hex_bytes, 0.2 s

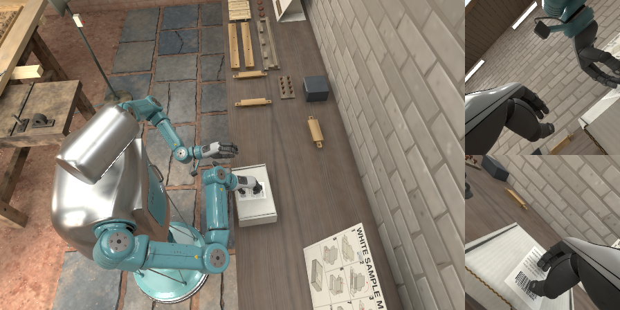R 0 1128 560, 10 100 1, 99 -10 13, 31, tips 15 25 124, 21 70 126, 4 71 125. L -61 1096 726, 89 45 5, -45 89 -3, 20, tips 15 -29 124, 21 -64 126, 4 -64 126. Base. Camera 2058, -5 83 55, 100 6 0

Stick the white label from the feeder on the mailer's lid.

7C280776F8008008006287FF77480280B84680D8008488018008008008008008008E07FF84F8008007A88008007AD800800800800
